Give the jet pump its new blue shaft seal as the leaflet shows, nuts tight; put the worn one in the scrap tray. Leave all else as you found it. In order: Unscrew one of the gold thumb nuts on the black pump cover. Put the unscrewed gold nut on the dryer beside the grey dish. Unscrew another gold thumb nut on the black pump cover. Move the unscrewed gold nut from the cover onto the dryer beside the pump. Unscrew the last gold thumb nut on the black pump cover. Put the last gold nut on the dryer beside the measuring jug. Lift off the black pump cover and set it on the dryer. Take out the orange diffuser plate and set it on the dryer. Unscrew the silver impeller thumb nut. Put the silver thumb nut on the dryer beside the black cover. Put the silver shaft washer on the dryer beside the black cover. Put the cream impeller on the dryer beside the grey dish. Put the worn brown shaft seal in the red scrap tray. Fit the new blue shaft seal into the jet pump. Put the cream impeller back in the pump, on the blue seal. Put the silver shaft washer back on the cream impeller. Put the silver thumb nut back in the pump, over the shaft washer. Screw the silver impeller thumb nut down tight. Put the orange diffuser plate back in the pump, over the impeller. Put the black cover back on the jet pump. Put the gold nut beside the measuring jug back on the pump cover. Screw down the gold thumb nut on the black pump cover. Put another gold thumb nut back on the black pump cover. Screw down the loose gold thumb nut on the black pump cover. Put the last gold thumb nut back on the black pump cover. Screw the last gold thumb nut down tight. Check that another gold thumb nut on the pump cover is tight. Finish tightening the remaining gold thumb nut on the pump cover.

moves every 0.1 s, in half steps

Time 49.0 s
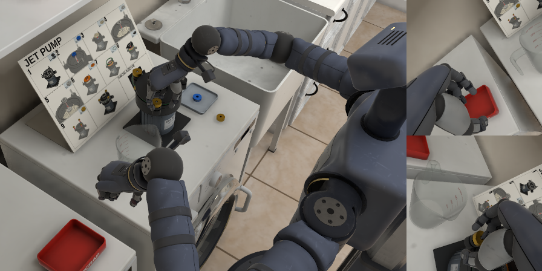C549 R494723463500600500404500473020t515522625i515572625m507544574r490540566l479539559e578705514 L479714384500600500587500451025t515481625i515425625m506457574r490460566l478461559e520686296

R448498506i500498500
R474502533i500502500
R486500546
R490500554t493503499i500502500
R523502550t491507499
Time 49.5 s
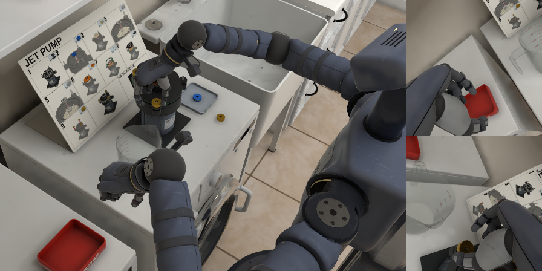C549 R487723469500600500404500473029t523513625i516571625m507544574r490540566l479539559e575704512 L480714384500600500587500451025t515481625i515425625m506457574r490460566l478461559e520686296

R556502535t491512498
R551502498t496505499
R528496468t498501500
R517498451t500499501i500499500
R513498444i502494500
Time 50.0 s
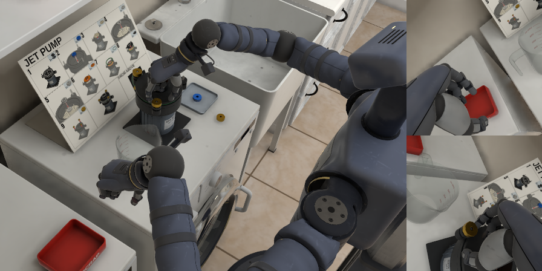C549 R496723469499600500403499474024t514523624i513582626m507544574r490540566l479539559e580706517 L479714385500600500587500451025t515481625i515425625m506457574r490460566l478461559e520686296

R478500454i503487499
R443498475i502488499
R448500503i500498500e469480477
R474500531i499501500e499490501
R485500548i499503500e510498510
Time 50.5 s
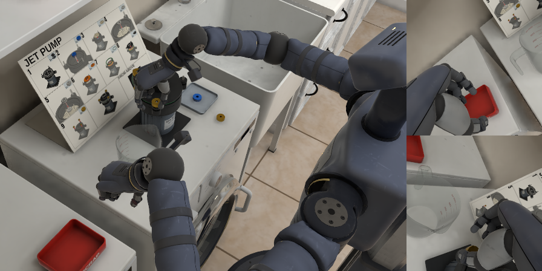C549 R488723464501600500404501473022t522520625i515569625m507544574r490540566l479539559e574704511 L479714384500600500587500451025t515481625i515425625m506457574r490460566l478461559e520686296

R490502554t493503499e511498512
R521502551t492507499
R554502537t491512498
R551502498t496505499
R528498465t498500500
